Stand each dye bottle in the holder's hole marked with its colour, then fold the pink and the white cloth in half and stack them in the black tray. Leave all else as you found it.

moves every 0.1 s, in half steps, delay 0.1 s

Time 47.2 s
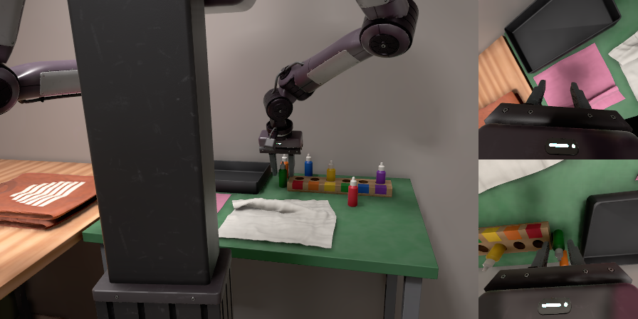C516 R528593528508595529404500527037e570496454 L455568510504594534564524427050e391512427

R499498499500500500480
hold
hold
hold
hold
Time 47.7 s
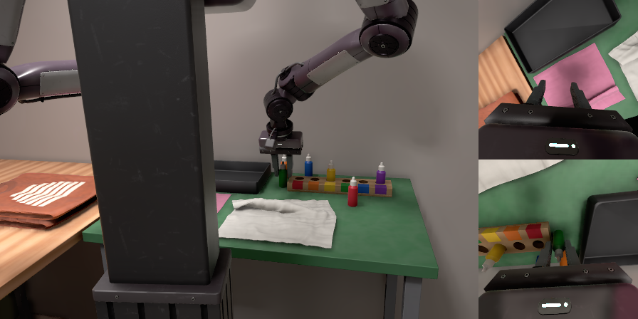C516 R528593529508595529404500527023e570496454 L455568510504594534564524427050e391512427

hold
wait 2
R500478497
R500454497
R500428497
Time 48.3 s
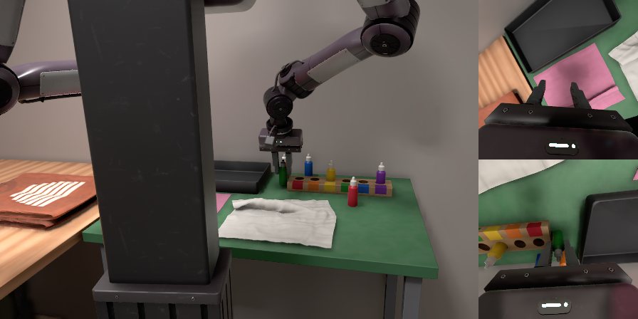C516 R528590528508595529404500527023e571496453 L455568510504594534564524427050e391512427

R500412497e521484502
R513404496e525478503
R527404493
R551418486
